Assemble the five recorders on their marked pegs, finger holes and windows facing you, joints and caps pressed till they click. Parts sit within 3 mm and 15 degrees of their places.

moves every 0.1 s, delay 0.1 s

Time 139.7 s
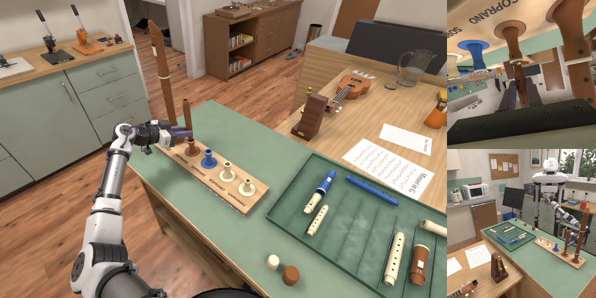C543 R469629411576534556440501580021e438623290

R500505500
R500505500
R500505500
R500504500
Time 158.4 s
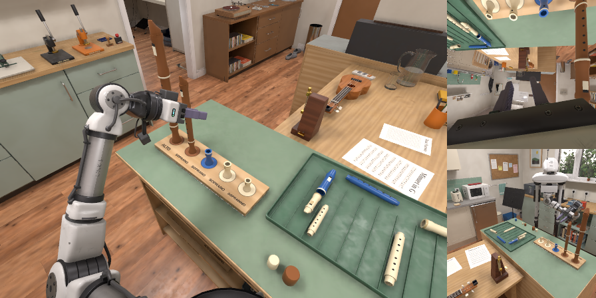C543 R493588375572552547433534566035e432618284

R552511487482495499500e504491517
R551512490482495500500e506488521
R550513492482494500500e509487524
R549513494483493500500e511487526
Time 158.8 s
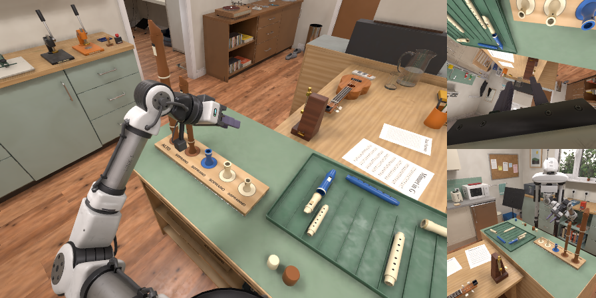C543 R513592372569561538429548551035e434613293

R548513495483492501500e514485529
R547513495483492501500e516485529
R546513495483492502500
R545513494483492502500
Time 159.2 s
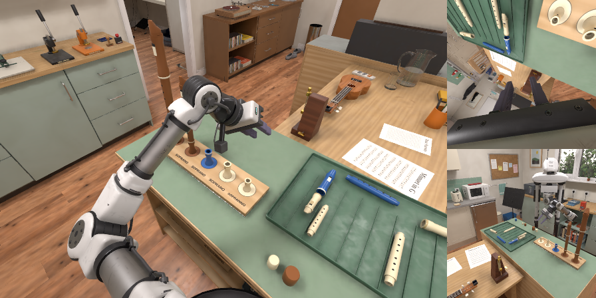C543 R533598369565571529424558529035e441607305

R545512495484491502500
R545512495484490503500e527485529
R546512494484490503500e530483529
R546512494485490504500
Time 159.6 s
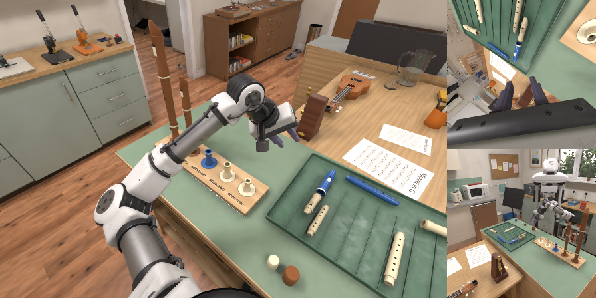C543 R553603367558579519419559504035e453601318

R545512495485490504500
R546512495485490504500
R547513495486490505500e542487522
R547513494486489506500e544486520
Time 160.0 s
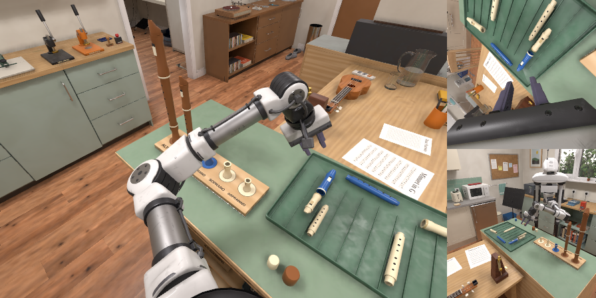C543 R573608365552585508417552479035e470595329

R548513494486489506500e547488517
R549513494487489506500
R550513494487489506500
R551513494488489506500
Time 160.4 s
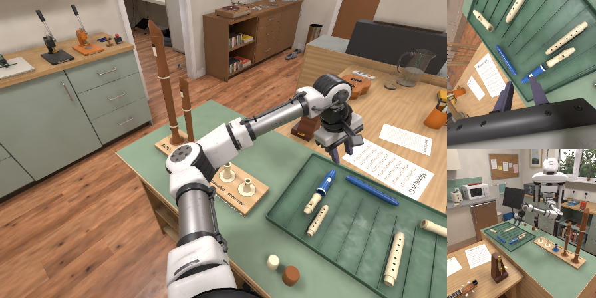C543 R596615363542591495419535454035e492591335

R551513494489489507500e558490504
R551513495490489507500e559489500
R551514495491490507500e559490495
R550518495491491506500e559494490
